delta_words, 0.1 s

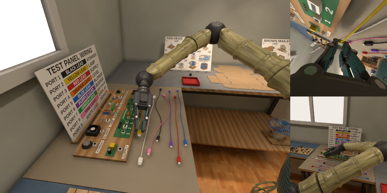R -19 409 444, -7 53 -85, 99 17 2, 15. Camera 462, 0 51 86, 100 0 0

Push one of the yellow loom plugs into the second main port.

R left 2 up 16 tipaway 10 ccw 9 tipleft 7 close 15
